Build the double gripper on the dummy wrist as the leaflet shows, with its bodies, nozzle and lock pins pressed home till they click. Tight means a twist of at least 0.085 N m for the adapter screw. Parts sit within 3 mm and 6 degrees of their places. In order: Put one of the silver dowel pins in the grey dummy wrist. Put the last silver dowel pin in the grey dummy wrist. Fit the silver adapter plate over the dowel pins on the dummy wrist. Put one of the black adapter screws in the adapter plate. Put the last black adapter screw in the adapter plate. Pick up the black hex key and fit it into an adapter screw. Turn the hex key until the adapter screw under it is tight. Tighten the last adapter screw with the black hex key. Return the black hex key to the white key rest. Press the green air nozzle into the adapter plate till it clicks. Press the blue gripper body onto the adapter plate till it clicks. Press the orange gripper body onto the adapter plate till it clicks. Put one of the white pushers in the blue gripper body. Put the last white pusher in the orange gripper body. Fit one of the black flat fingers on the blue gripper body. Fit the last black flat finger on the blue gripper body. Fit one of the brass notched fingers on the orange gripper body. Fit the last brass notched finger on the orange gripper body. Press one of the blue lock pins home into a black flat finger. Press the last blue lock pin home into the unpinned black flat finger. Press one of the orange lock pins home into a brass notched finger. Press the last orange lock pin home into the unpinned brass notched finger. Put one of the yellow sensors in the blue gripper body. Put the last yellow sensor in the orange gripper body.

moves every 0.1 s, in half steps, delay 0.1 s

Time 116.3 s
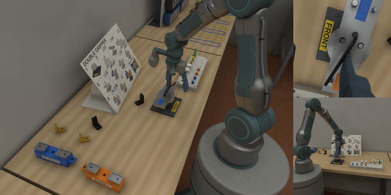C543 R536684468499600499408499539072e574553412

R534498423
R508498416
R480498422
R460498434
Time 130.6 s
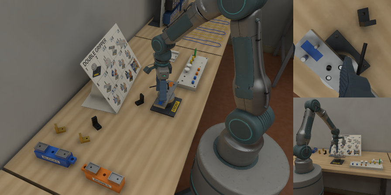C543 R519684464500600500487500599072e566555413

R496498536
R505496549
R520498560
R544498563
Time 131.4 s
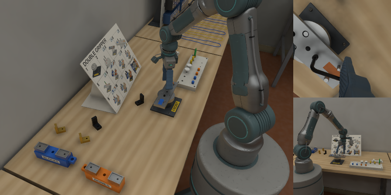C543 R533684483500600499488501599072e571556421

R563498428
R538498419
R513498425
R483498430
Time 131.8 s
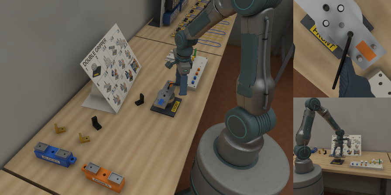C543 R544684471500600500488500599072e577552413

R461498432
R437498446
R423498468
R413498503
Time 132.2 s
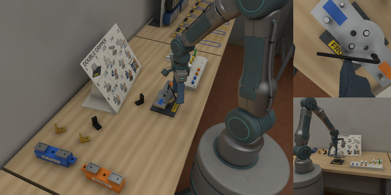C543 R537684458501600500488500599072e576551406

R414498536
R434498562
R463498573
R490496575
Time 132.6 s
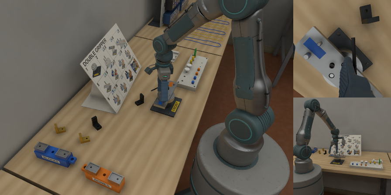C543 R520684464501600500488501599072e566555413

R513496572
R540498564502500502500
R561498552
R580498528
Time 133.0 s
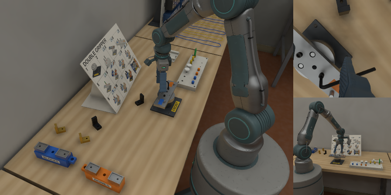C543 R521684479500600499487501599072e565558422

R589496499
R584498460
R569498431
R542498420
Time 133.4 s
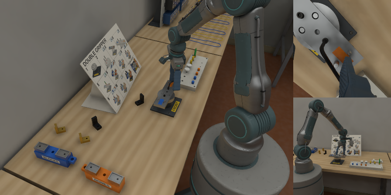C543 R540684478499600499488500599072e575554416

R515496425
R487498428
R467498430
R441498444
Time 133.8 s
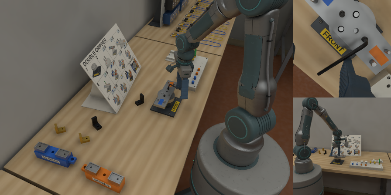C543 R543684465500600500488500599072e578551409

R423498464
R412498497
R413498529
R432498558
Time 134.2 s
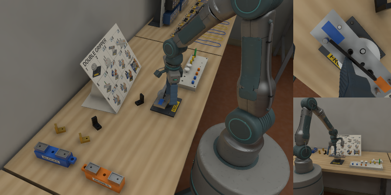C543 R528684458501600500488500599072e572552408

R457498572
R484498577
R507498573
R536498566
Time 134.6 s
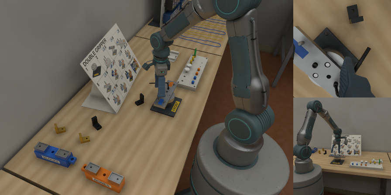C543 R518684471501600499487501599072e565557418

R559496556
R579496532
R588496505
R586498464
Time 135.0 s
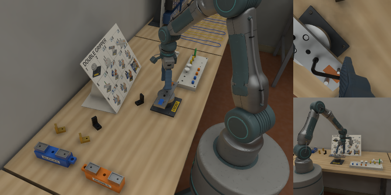C543 R528684483500600499488501599072e568558423

R573498435
R548498422
R519498426
R491498429
